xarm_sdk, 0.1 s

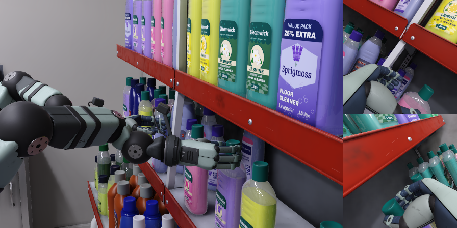R 702 -135 230, 96 26 -9, 26 -97 0, 25, tips 12 16 104, 17 53 106, 3 54 105, -10 58 101. L 602 103 218, 77 -63 -9, -64 -77 -4, 60, tips 13 -3 104, 18 -75 106, 3 -75 105, -11 -76 102. Camera 318 -917 513, 29 93 -24, 95 -30 1
right.set_servo_cartesian([701.9, -134.6, 230.0, 178.9, -84.7, 16.2])
right.set_gripper_position(263)
right.move_thumb(12.3, 16.1, 104.4)
right.move_index(17.0, 53.4, 105.6)
right.move_middle(3.4, 53.9, 105.3)
right.move_ring(-10.3, 57.8, 101.5)
left.set_servo_cartesian([602.5, 103.1, 218.0, -155.6, -84.2, -63.8])
left.set_gripper_position(633)
left.move_thumb(12.6, -2.7, 104.3)
left.move_index(17.7, -75.3, 105.6)
left.move_middle(3.0, -75.3, 105.4)
left.move_ring(-10.6, -75.9, 102.3)

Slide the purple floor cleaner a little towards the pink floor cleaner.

right.set_servo_cartesian([700.1, -131.7, 231.4, 178.9, -84.8, 16.2])
right.set_gripper_position(110)
right.move_thumb(15.9, 44.1, 95.3)
right.move_index(16.3, 34.9, 98.4)
right.move_middle(3.6, 44.6, 101.0)
right.move_ring(-10.4, 55.4, 100.8)
left.set_servo_cartesian([601.8, 102.9, 218.2, -155.4, -84.2, -64.1])
left.set_gripper_position(629)
left.move_thumb(12.6, -3.6, 104.2)
left.move_index(17.6, -75.0, 105.6)
left.move_middle(3.0, -75.4, 105.4)
left.move_ring(-10.4, -76.4, 102.2)
